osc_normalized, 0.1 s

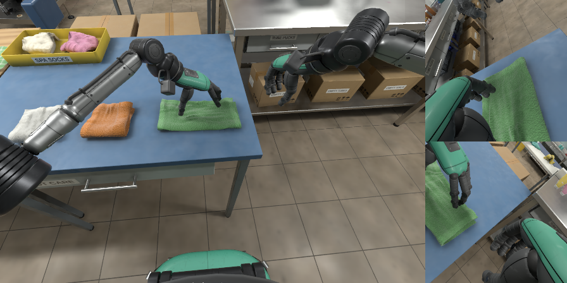R 512 -207 921, 0 0 -100, 94 35 0, 32, tips 15 23 124, 21 70 125, 4 70 125, -13 70 121, -28 72 109. L 563 -6 839, 1 -1 -100, -27 96 -1, 96, tips 15 12 123, 21 -106 124, 4 -107 126, -13 -107 122, -28 -104 102. Base. Head -5 47. Camera 140 -6 1266, 57 -5 -82, -8 -100 1

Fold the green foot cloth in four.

[0.000, 0.000, 0.000, 0.000, 0.000, 0.000, 0.34, 0.000, 0.000, 0.000, 0.000, 0.000, 0.000, 0.000, 0.000, 0.000, 0.000, 0.000, 0.000, 0.000, 0.000, 0.000, -0.002, 0.000, -0.019, 0.000, 0.000, 0.000, -1.00, 0.000, 0.000, 0.000, 0.000, 0.000, 0.000, 0.000, 0.000, 0.000, 0.000, 0.000, 0.000, 0.000, 0.000, 0.000, 0.000, 0.000, 0.000, 0.000, 0.000]
